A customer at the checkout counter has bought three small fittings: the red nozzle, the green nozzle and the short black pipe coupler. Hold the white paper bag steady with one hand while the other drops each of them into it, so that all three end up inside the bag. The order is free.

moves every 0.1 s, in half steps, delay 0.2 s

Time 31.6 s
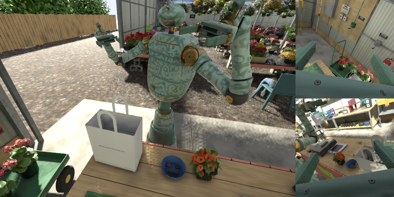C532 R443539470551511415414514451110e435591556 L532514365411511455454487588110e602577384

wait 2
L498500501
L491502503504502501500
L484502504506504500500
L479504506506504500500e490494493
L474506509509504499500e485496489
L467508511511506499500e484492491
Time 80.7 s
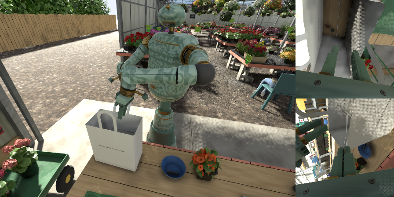C532 R468606420517552417479585549001e448604532 L472608379473596488472481406027e561547372

L595514450476502495500
L593534457481502486500e571508507
L585560467488500478500e538508505
L577578480494498471500
L568588489498498466500
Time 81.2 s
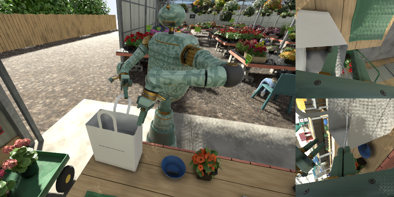C532 R468606420517552417479585549001e448604532 L496611366475592470468463413027e581548373

L560592495501498463500
L557594499503498461500
L557592499505498464500
L557592499503498463500e449524497
L557592499503498463500e442528499
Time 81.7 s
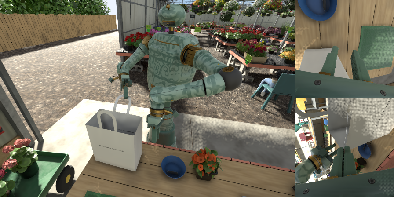C532 R468606420517552417479585549001e448604532 L513635363506595470459474413027e575554372

L554590500503498463500e445534502
L554588500502496465500e444540506
L552584499502496465500
L549578498504498468500
L537558501503500476500
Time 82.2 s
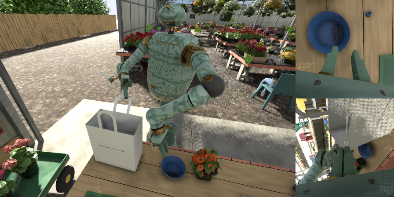C532 R468606420517553417479585549001e448604532 L527658363535590472455490411027e563561372

L525538501500500485500
L513516500500500494500
hold
hold
hold
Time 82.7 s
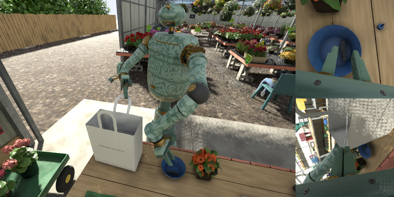C532 R468606420517552417479585549001e448604532 L536672362552581474455500411027e554571376

hold
L499500502
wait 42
L505512497
L510526495
L514540494
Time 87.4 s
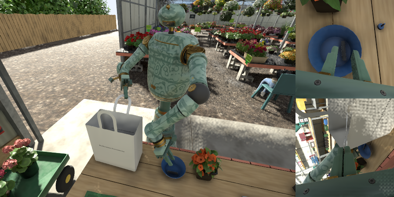C532 R468606420517552417479585549001e448604532 L536672362552581474455500411027e554572376

L517550493499498502500
L517552493
L515546492
L512538493
L507532496
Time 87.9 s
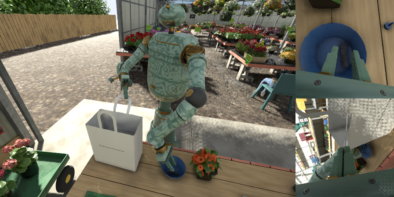C532 R468606420517552417479585549001e448604532 L539683360552582475456500410027e553579378

L505528497
L506522500
L504512499
hold
L500500500
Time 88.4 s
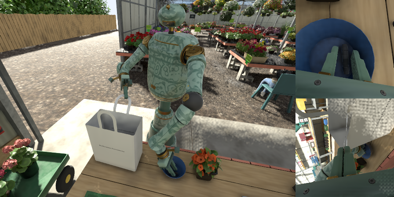C532 R468606420517552417479585549001e448604532 L542692359552582475456500410027e552586382

L500500500500500500473
hold
hold
hold
hold
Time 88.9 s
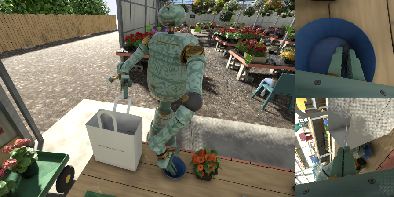C532 R468606420517552417479585549001e448604532 L542692359552582475456500410012e552586382

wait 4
L499482502
L497462503
L490438505501500504500
L484418505500500506500
L473406506500500515500
L462404507498500520500e543426476
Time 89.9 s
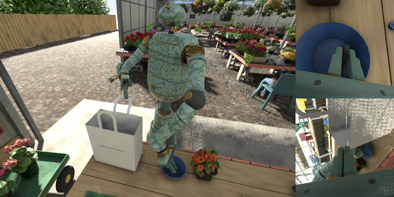C532 R468606420517552417479585549001e448604532 L540682360550583474456499410012e557576377

L454404507498502527500e550432482
L448406507497502530500e556440488
L446404506498502535500e559448493
L446404506498502535500
L444404506496502534500
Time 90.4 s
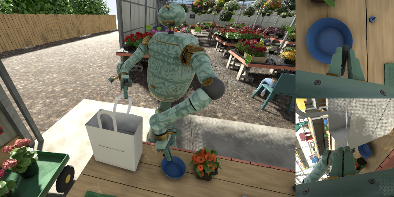C532 R468606420517552417479585549001e448604532 L529657361529592472456487411012e570559372

L444404506496502534500
L444402506496502534500
L444402506496502534500
L441402507498502535500
L441402509498502533500
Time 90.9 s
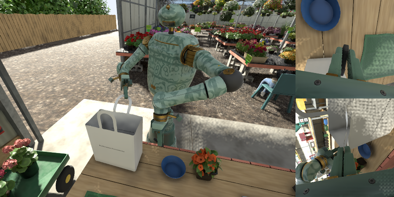C532 R468606420517552417479585549001e448604532 L514631363498595469461471413012e583552373

L435408514501502530500e502480501
L425418521504502526500e482474499
L413440532510500522500
L408462541517498513500
L406484549522498505500
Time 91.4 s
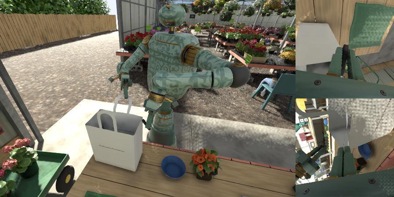C532 R468606420517552417479585549001e448604532 L496608367473591470470463412012e581547373

L406506553526498497500
L410522556528498492500
L414536557528500490500
L419550553528500490500
L427562547526498489500
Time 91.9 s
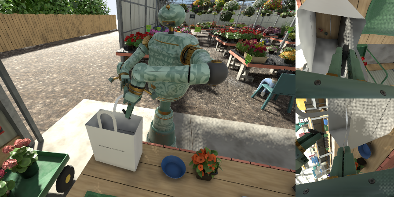C532 R468606420517552417479585549001e448604532 L474607379473596488472480406012e560546372

L443578537521498487500
L459590525514498488500e431544529
L477600514507500492500e448548526
L491606503502500492500
L501610496500500494500
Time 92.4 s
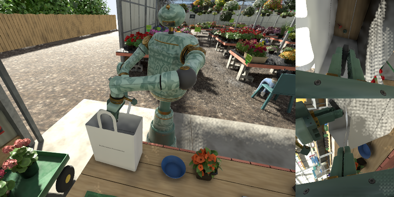C532 R468606420517552417479585549001e448604532 L457625391485598509472504404012e536556379

L507610492498500493500
L509610490495500494500
L509608490495500494500
L509604490496500493500
L509594492
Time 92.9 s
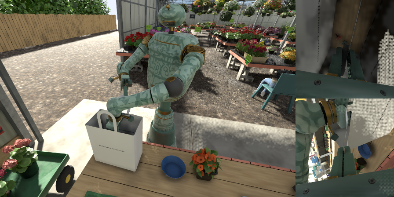C532 R468606420517553417479585549001e448604532 L456656391492599509473507404012e526574389

L506574494497500497500
L506550494497500497515
L504524495
hold
hold
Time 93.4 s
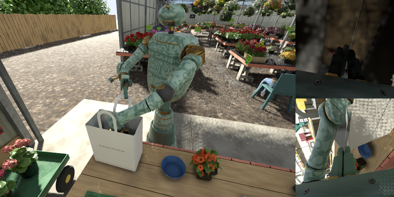C532 R468606420517552417479585549001e448604532 L456675389496600508473507404013e520584398

hold
hold
L502500501
hold
hold
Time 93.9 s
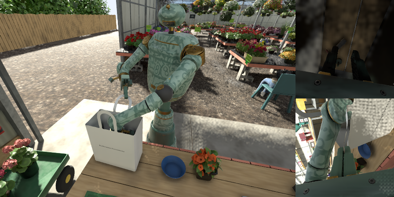C532 R468606420517552417479585549001e448604532 L457676389496600507473506404027e520585398

hold
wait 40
L499482502
L497462503501500502500
L497434503501500504500
L498414506503500505500
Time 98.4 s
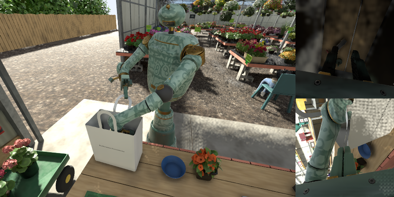C532 R468606420517552417479585549001e448604532 L456674389496600507473506404027e522582396

L498400506503500505500
L496392507503500505500
L496390507503500505500
L496390507503500505500
L498390508502502507500
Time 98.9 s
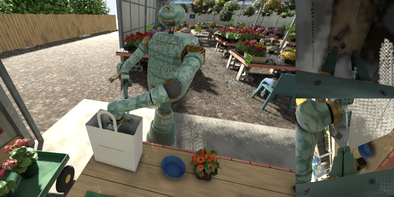C532 R468606420517552417479585549001e448604532 L456649390491599509473506404027e529567384

L498390506502502507500
L508392502498504508500
L518394495490506512518e542440477
L531404487483510516500e558442476
R502498501500500500539 L544416478478514518500
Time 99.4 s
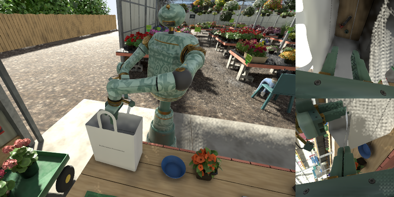C532 R468606420517552417479585549001e448604532 L456620391484598508470503405028e538552378

L550430473475516520500
L552446472474516517500
L552456472474516517500
R499498502 L552462472472516517500
R496492511 L552464472471516518500
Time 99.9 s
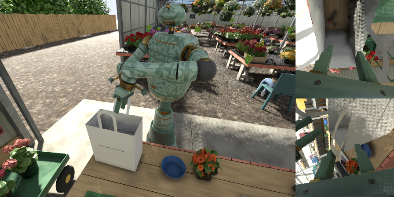C532 R468606420517552417479585549040e448604532 L467602385468594492461479410045e554544373

R495484524 L552462472471516518500
R492474541 L549464475474516517500
R487466555 L544466478476514516500
R485460562 L534474483482510511500
R486462560 L524482489488506507500
